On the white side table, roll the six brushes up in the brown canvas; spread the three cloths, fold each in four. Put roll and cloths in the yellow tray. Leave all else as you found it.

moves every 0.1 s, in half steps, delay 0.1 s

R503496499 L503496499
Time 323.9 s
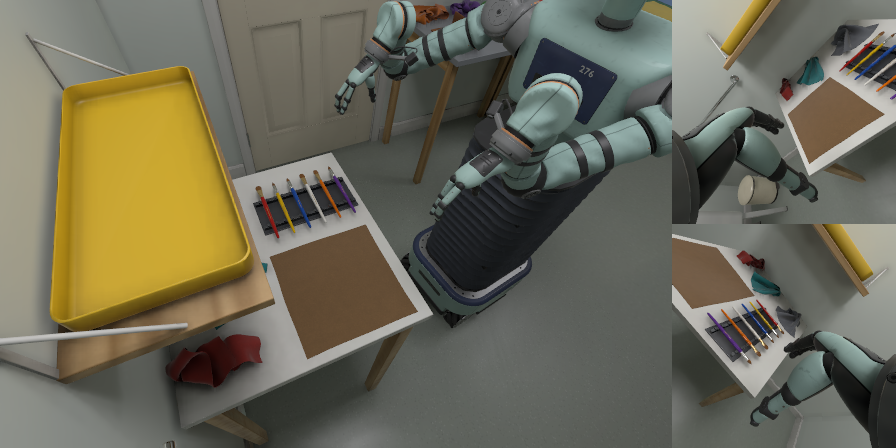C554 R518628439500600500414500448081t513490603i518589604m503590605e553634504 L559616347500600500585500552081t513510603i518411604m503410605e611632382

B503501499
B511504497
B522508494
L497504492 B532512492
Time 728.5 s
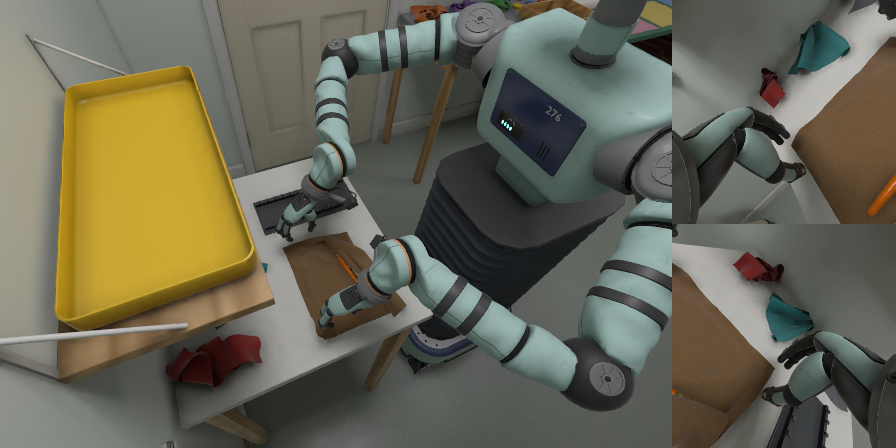C554 R485661362503600501411503455039t512514605i518565606m503566605e507601445 L510661311503600501593497536040t513486604i518434605m504434605e590617276

R532498521497488505500 L552498512497512505500
R532498521497488505500 L554498513500514504500
R531498518498486504500 L553498511500514504500
R530498515498486504500 L549498509498512504500
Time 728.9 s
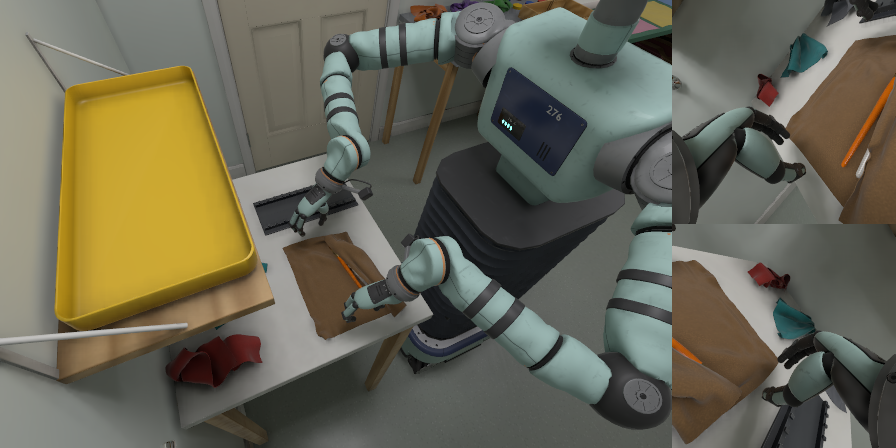C554 R492661366498600499416498446040t512513605i518565606m503566605e508602452 L521661314498600500596502526040t513486604i518434605m504434605e599618270

R526498515496488503500 L544498511499512502500
R524498514497490501500 L539498511499510502500
R519498512500492500500 L532496507499508502500
R513498509500494500500 L524496505500506500500
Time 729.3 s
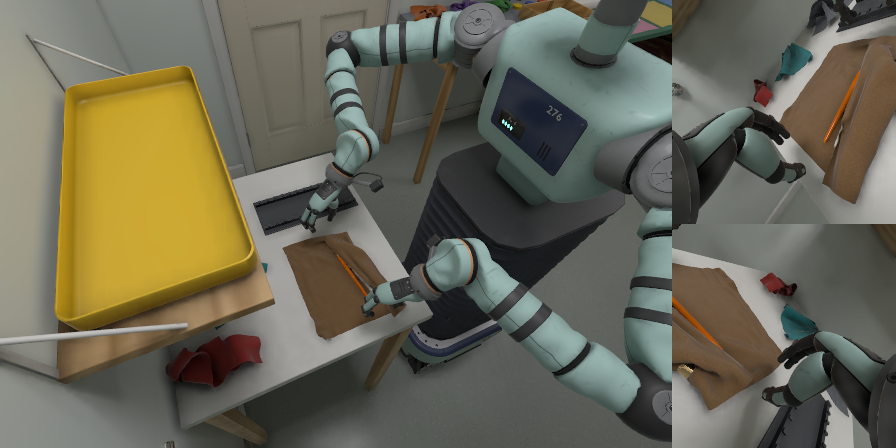C554 R497661369496600497421495439040t512513605i518565606m503566605e509603457 L530661316495600499598505518040t513486604i518434605m504434605e607618267

R508498506499496502500 L514498503500504500500
hold
R502496501
hold
Rt500498500i500502500m500501500
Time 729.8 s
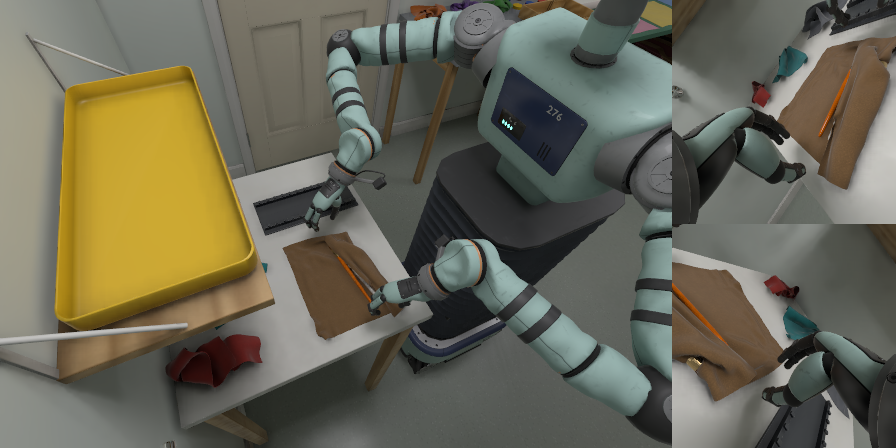C554 R498661369496600497422495437040t512513605i518565606m503566605e510603459 L533661316495600499599505516040t513486604i518434605m504434605e610617266

R506496496500494500500t500495500i500505500m500505500
R511496492500486500500
R513496488501480498500e496488496
R515496487501476498500e495486493
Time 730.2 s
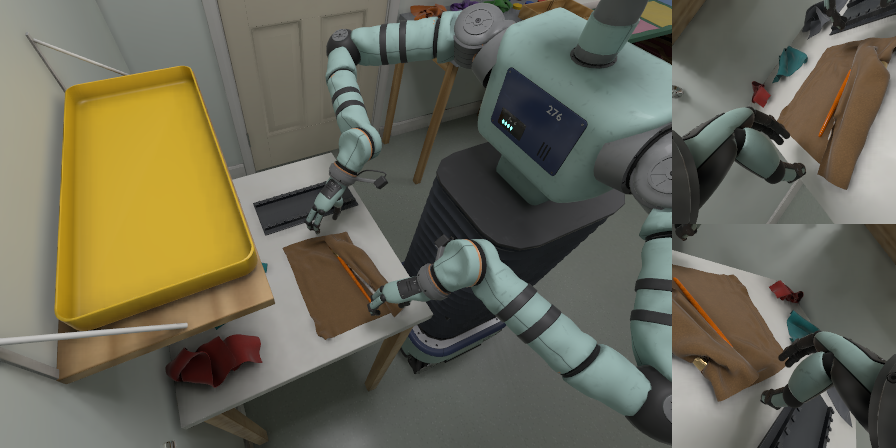C554 R500661368496600497427495432048t512509605i518570606m503570605e510602458 L533661316495600499599505516040t513486604i518434605m504434605e610617266

R517496484500472500500
R521496481500468500500
R521496479500466500500
R521496481500464500500
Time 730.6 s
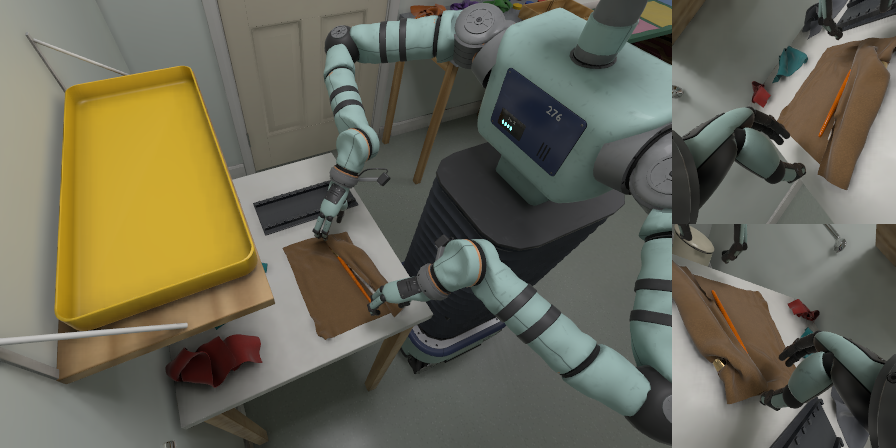C554 R503661364497600497444496417049t512509605i518570606m503571605e509600457 L533661316495600499599505516040t513486604i518434605m504434605e610617266

R521496481501464498500
R521496481501466498500
R520496483500468500500
R520496483500468500500
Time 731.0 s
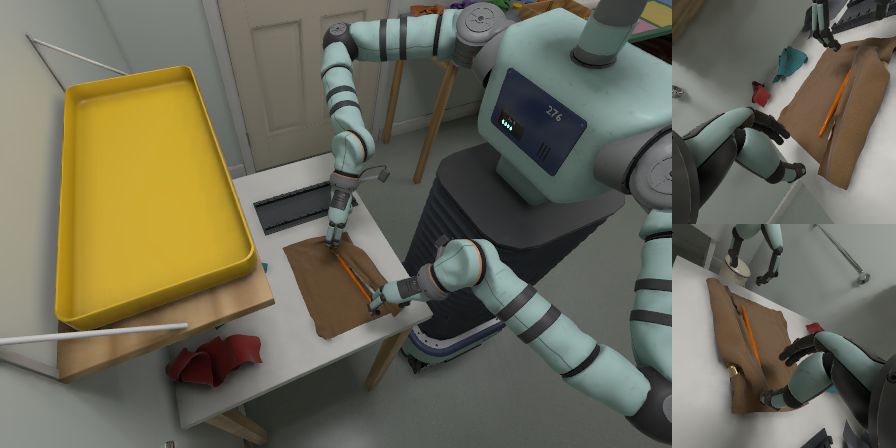C554 R507661360499600497468497405049t512509605i518570606m503571605e507597454 L533661316495600499599505516040t513486604i518434605m504434605e610617266

R517496484501468498500
R516498486501470498500
R516500486501468498500
R519500485502466501500e494478468
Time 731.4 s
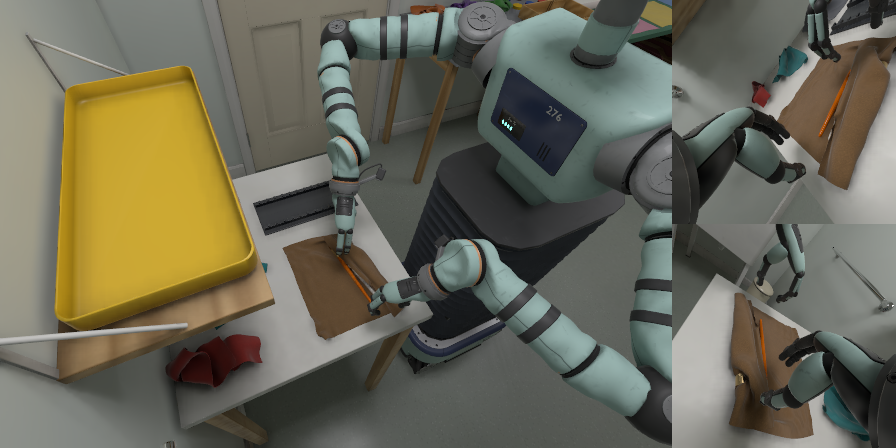C554 R511661356500600497492497400049t512509605i518570606m503571605e506594450 L533661316495600499599505516040t513486604i518434605m504434605e610617266

R518502487502466501500
R516502486502466501500
R517502484500466500500
R516502486500466500500
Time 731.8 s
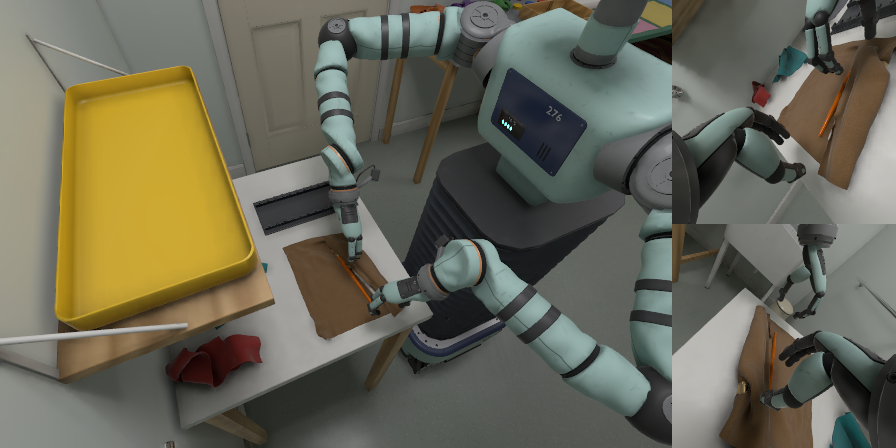C554 R514662352500600498519498402049t512509605i518570606m503571605e505590444 L533661316495600499599505516040t513486604i518434605m504434605e610617266

R517504488502466501500
R517504488502468501500
R514504489500472500500
R512506490500474500500
